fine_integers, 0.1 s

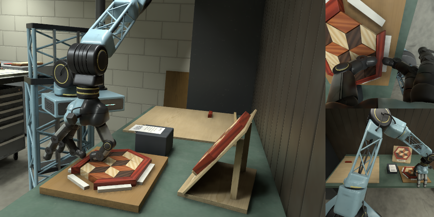R 682 -195 43, 0 0 -100, -79 -62 0, 12, tips 0 -19 158, 30 108 169, 0 16 160, -30 108 169. Base. Camera 1388 -508 361, -76 62 -21, 62 78 6
68210,-19500,4253,28234,-13740,-6,1192,0,-1900,15765,3035,10782,16911,0,1622,16026,-3034,10815,16907,0,0,0

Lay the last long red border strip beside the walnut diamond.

68212,-19494,4263,28234,-13740,-4,1031,0,-1900,15665,3034,10791,16902,0,1522,16026,-3034,10858,16885,-12,23,1
